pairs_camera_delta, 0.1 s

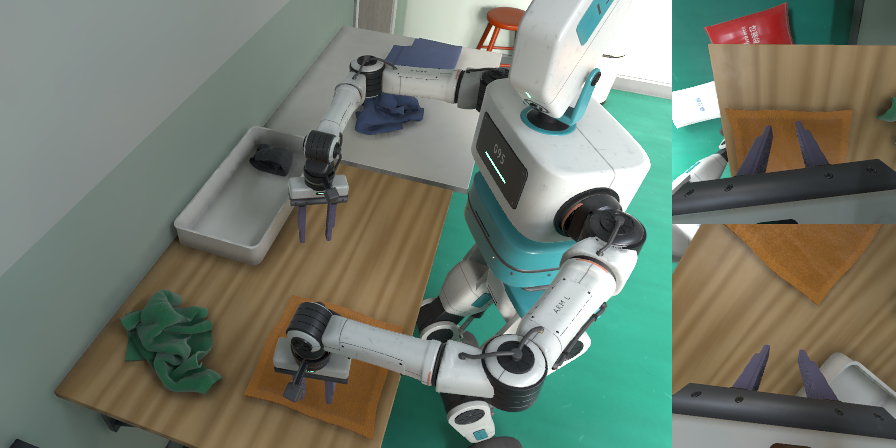R -50 27 1268, -7 73 68, -98 8 -19, 53. L -39 328 1012, 0 65 76, -98 -13 12, 42. Base. Camera 1788, 3 -71 -70

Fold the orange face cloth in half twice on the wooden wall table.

R: position x=+19 y=+43 z=-27 rotation rx=-1.7 ry=+6.0 rz=+5.2 grip=-3 | L: position x=-2 y=+1 z=+2 rotation rx=-0.1 ry=+1.4 rz=+2.1 | base forward=+0 left=+0 turn_left=+0.0
